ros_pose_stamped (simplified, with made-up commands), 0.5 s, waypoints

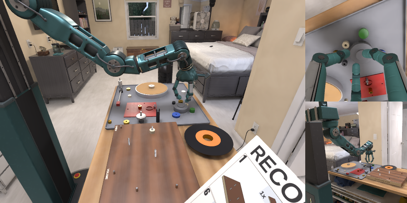R 658 20 70, -1 0 -100, -77 -64 1, 31, tips 0 -24 152, 21 12 152, -21 12 152. Base. Camera 445 -671 423, 7 88 -47, 100 -8 -1
pose: {position: {x: 0.6585, y: 0.0205, z: 0.0699}, orientation: {x: 0.905, y: -0.424, z: -0.003, w: 0.003}}
gripper: {position: 0.0311}
thumb: {thumb_x: 0.0000, thumb_y: -0.0238, thumb_z: 0.1521}
index: {index_x: 0.0206, index_y: 0.0119, index_z: 0.1521}
middle: {middle_x: -0.0208, middle_y: 0.0120, middle_z: 0.1524}
base: {forward: 0.0000, left: 0.0000, turn_left: 0.000}

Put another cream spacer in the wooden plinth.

pose: {position: {x: 0.6792, y: 0.0440, z: 0.0507}, orientation: {x: 0.913, y: -0.407, z: 0.001, w: 0.000}}
gripper: {position: 0.0307}
thumb: {thumb_x: 0.0000, thumb_y: -0.0233, thumb_z: 0.1521}
index: {index_x: 0.0201, index_y: 0.0117, index_z: 0.1520}
middle: {middle_x: -0.0212, middle_y: 0.0124, middle_z: 0.1520}
